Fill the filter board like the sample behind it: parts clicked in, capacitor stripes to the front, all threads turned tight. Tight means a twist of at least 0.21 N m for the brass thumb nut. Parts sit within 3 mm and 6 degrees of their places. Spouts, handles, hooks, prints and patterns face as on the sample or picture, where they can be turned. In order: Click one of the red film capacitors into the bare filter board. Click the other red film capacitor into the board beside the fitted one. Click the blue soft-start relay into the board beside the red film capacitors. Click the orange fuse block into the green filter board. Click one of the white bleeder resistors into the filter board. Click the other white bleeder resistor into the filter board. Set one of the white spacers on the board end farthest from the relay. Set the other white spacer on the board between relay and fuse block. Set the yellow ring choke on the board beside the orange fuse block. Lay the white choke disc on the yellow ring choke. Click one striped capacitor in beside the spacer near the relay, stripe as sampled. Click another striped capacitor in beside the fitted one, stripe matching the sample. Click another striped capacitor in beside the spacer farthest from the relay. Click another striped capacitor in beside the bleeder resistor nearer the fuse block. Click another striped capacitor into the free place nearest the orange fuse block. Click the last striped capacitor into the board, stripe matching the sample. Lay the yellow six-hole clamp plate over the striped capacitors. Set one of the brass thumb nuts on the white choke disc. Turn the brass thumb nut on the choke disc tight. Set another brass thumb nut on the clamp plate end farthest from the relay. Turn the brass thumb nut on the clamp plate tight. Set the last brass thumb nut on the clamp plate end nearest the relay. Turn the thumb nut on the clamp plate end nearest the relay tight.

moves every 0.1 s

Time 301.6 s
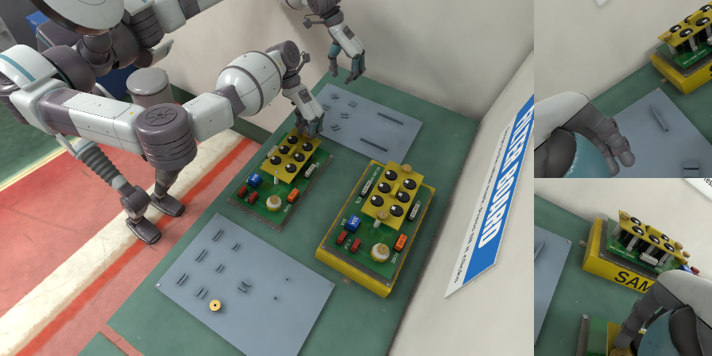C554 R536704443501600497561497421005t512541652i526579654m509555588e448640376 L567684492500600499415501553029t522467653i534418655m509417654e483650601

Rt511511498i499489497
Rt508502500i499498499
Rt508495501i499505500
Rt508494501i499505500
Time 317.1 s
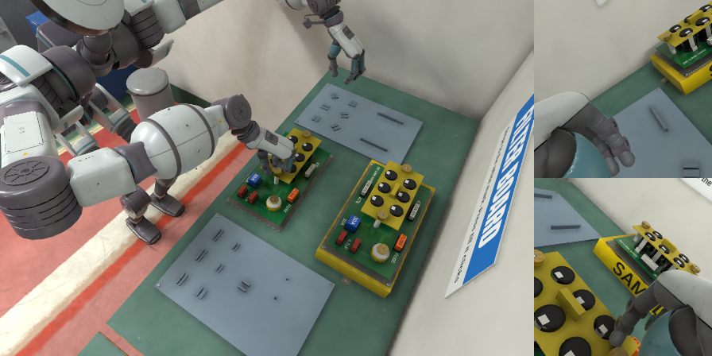C554 R511703404504600499598496481010t508537653i538578655m509556584e402628329 L567684492500600499415501553029t522467653i534418655m509417654e483650601

Rt500511500i501490499
Rt508513499i494487497m500500501
Rt512514498i493486495m500500501
Rt513509499i494490496
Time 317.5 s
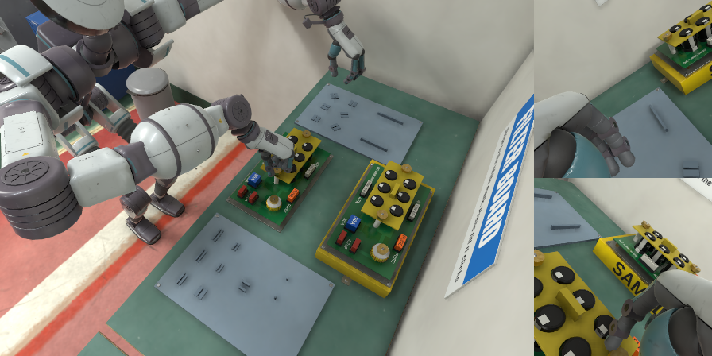C554 R511703404504600499598496481000t506545653i539571655m509556585e402628329 L567684492500600499415501553029t522467653i534418655m509417654e483650601

Rt513508499i494490496m500500501
Rt513508498i493490496
Rt514509497i493490495
Rt515511497i493489495
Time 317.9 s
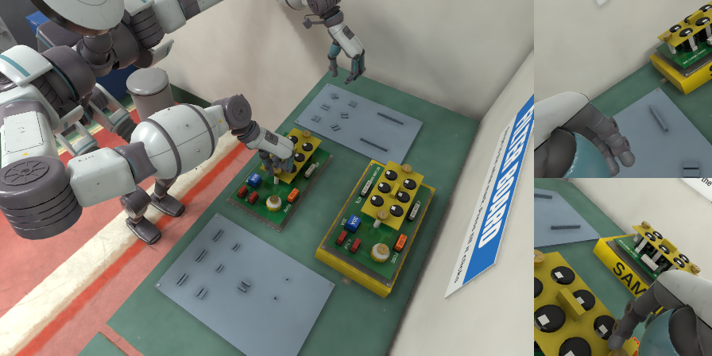C554 R511703404504600499598496481004t510541653i534574655m509556586e402628329 L567684492500600499415501553029t522467653i534418655m509417654e483650601

Rt515512496i494488495
Rt514514496i494487495m500500501
Rt513515495
Rt512516495i498485495
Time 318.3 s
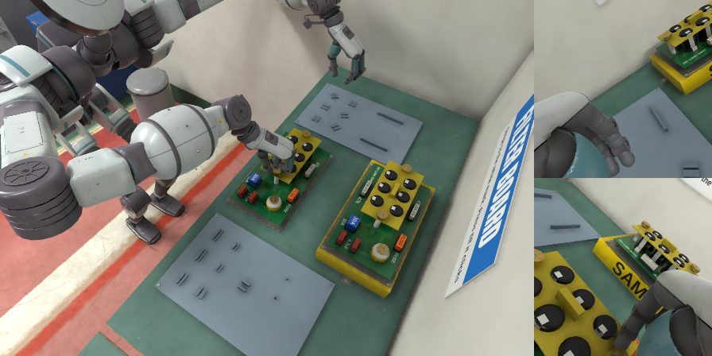C554 R511703404504600499598496481010t518537654i526578655m509556587e402628329 L567684492500600499415501553029t522467653i534418655m509417654e483650601

Rt504499500i498501500
Rt502497500i499504500
Rt500496500
Rt495499500i506502500
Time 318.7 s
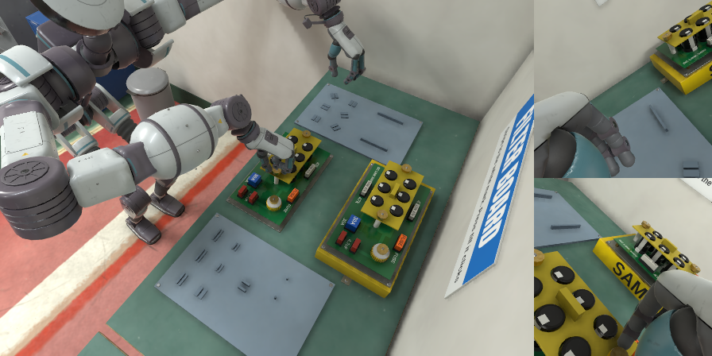C554 R511703404504600499598496481015t522534654i524582655m509556587e402628329 L567684492500600499415501553029t522467653i534418655m509417654e483650601

Rt488503500i512498500
Rt484507500i515493500
Rt486509499i512492499
Rt495510499i504491499
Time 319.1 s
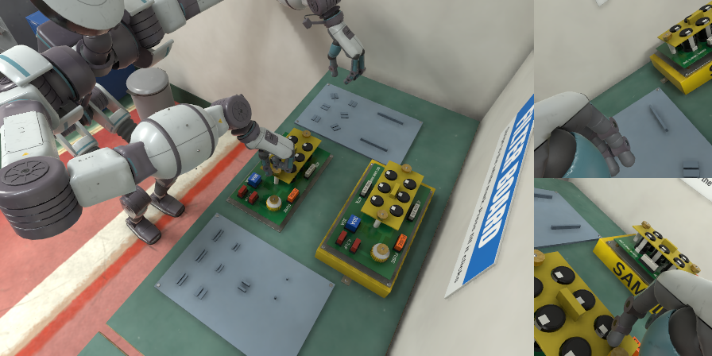C554 R511703404504600499598496481007t505539654i540576655m509556587e402628329 L567684492500600499415501553029t522467653i534418655m509417654e483650601

Rt506512499i497488498
Rt512514498i493485496
Rt514509500i494489497
Ri493490496
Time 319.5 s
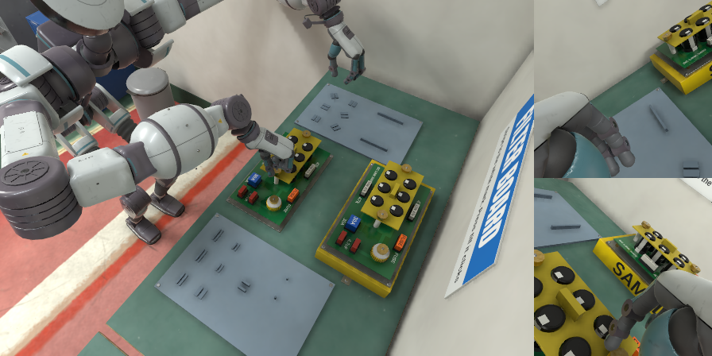C554 R511703404504600499598496481000t506545653i539571655m509556587e402628329 L567684492500600499415501553029t522467653i534418655m509417654e483650601

Rt513508499
Rt513510497i493489495
Rt513511496i493489495
Rt514512496i493488495
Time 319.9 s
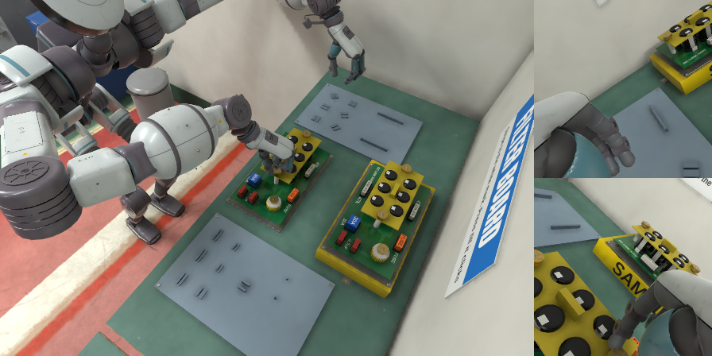C554 R511703404504600499598496481004t511541654i535574655m509556587e402628329 L567684492500600499415501553029t522467653i534418655m509417654e483650601

Rt514513496i494487495
Rt512514495i495486495
Rt511516495
Rt503500499i497501499
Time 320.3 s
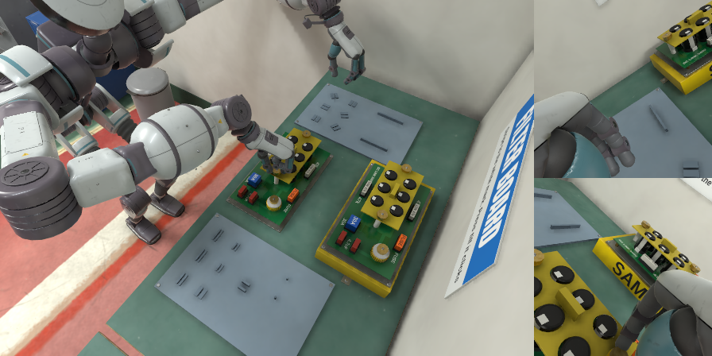C554 R511703404504600499598496481009t521537653i525577655m509556587e402628329 L567684492500600499415501553029t522467653i534418655m509417654e483650601

Rt501497500i499504500
Rt501496500i500505500
Rt497497500i503503500
Rt490500500i509499500
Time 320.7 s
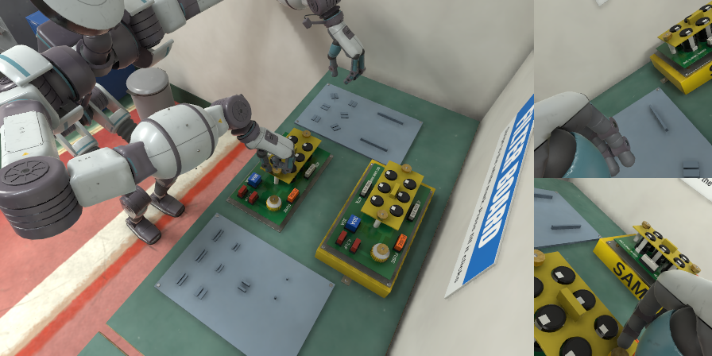C554 R511703404504600499598496481016t521533653i525582655m509556587e402628329 L567684492500600499415501553029t522467653i534418655m509417654e483650601

Rt485505500i514495500
Rt485509500i514492500
Rt492510499i508491499
Rt502511499i500489498
